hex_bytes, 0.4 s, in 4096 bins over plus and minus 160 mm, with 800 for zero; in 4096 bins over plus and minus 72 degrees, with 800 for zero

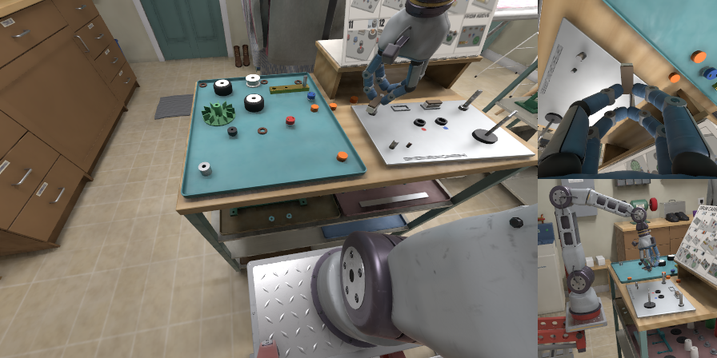R 261 215 397, 16 97 18, -73 -1 68, 10, tips 18 -12 147, 18 14 147, -18 5 144, -18 -6 144. Base. Camera 317, 0 81 58, 100 0 0

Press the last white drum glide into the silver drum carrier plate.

3E86AA93F8BE7B5AB6FFF8007D881180082780D80083C81B8007D680E800800800
